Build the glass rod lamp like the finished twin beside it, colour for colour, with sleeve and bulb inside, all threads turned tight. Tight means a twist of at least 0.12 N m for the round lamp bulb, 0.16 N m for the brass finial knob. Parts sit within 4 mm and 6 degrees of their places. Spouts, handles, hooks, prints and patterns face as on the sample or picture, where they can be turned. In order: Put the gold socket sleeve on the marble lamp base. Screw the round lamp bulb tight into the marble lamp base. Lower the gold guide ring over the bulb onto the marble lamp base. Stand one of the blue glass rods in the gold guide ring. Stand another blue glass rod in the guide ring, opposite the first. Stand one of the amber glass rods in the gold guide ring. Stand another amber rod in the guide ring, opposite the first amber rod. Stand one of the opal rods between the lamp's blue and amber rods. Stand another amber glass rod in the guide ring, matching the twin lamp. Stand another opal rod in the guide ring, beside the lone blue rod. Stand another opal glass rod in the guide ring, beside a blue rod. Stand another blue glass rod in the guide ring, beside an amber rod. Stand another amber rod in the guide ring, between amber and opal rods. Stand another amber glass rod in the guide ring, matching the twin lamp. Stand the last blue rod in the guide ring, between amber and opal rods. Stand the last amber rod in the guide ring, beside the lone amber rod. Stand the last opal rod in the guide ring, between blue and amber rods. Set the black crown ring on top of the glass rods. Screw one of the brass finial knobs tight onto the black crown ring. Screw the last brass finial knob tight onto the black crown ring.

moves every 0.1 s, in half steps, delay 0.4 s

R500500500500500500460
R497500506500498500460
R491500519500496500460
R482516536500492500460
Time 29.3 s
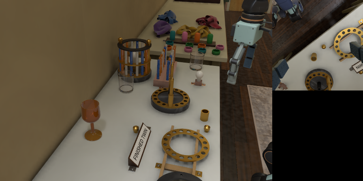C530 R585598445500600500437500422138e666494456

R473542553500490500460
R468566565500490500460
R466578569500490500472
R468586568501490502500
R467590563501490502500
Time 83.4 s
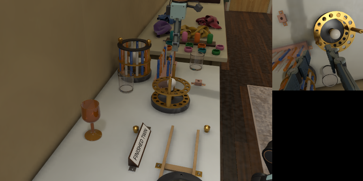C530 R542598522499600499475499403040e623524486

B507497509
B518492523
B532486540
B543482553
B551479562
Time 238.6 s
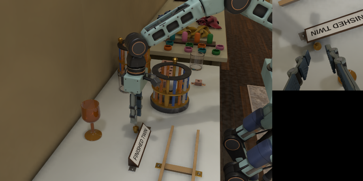C530 R499644452500600499467499406040e578541474

R500546500
R500532500
R500514500
R500504500
hold
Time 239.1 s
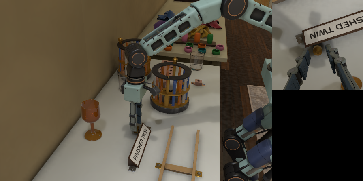C530 R499657452500600499467499406040e575548473

hold
R500500500500500500460
hold
hold
hold
hold
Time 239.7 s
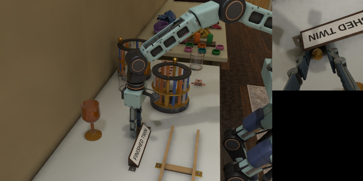C530 R499659452500600499467499406040e574549473

hold
R500496500
R500478500
R501458502500496500500
R505452504500482500500
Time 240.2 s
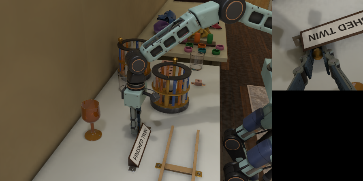C530 R499659452500600499467499406022e574549473

R506458506500468500500
R508462509500458500500
R513464514501454497500
R515466514501452497500
R514466515500450500500
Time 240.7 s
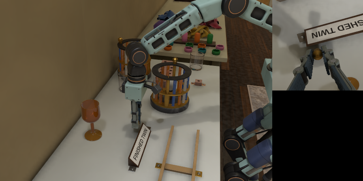C530 R499649453500600499484499401022e577543475

R516466516500446500500
R517466518500444500500
R517468518500442500500
R517470518499440498500
R517470518501438497500
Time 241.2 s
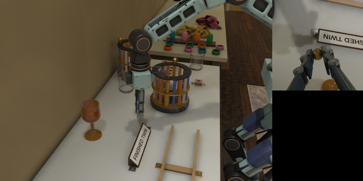C530 R504640458500600499532499405022e580534480

R517470520502436499500
R518470519500436500500
R521472520500434500500e520474523
R519472521500434500500e520476523
R520472518499434498500e518478527
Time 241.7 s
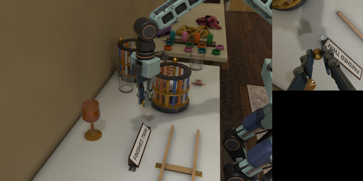C530 R508632462500600499575499434022e584526488

R519472521499432498500
R519472521500432500500
R521472520502434499500
R521472520502434499500
R522474522500434500500
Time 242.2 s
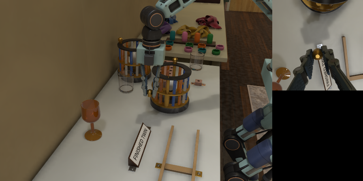C530 R513624468500600499600500497022e589519495

R520474523500434500500
R520476523499436498500
R522476522499438498500
R523476524500440500500
R523474524500442500500
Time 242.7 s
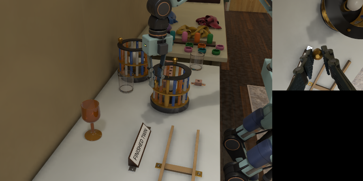C530 R519617474500600499586501551022e596514503

R523476524500444500500
R523478524500446500500
R524480525501450497500
R524482525501452497500
R524492525500456500500
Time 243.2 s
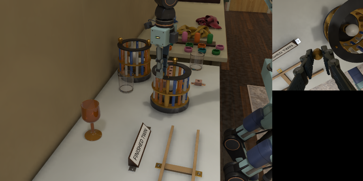C530 R525610480500600499545501589022e602509510

R524500525500462500500
R517514518500472500500
R506526506500484500500
R500520500
hold
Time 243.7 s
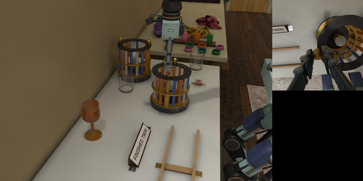C530 R531607487500600499504501600022e609506515

R500500500500500500500
hold
hold
R501510502
R501520502
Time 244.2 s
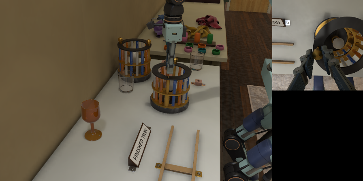C530 R532611488500600499496501600022e609507516

R498520501
R498514501
R500512500
R500510500
R500506500
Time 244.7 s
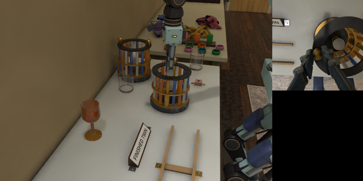C530 R532614488500600499496501600022e607507516

hold
hold
R502504499500548500500
R502504499500594500500
R502504499500612500500
R502504499500612500500
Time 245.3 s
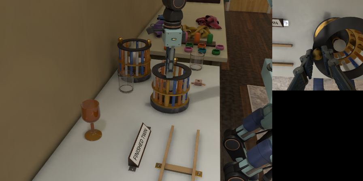C530 R532615488500600499496501600022e607508516

R502504499500614500500
R502504499500614500500
R502504499500614500500
R502502499500614500500
R500502500500614500500
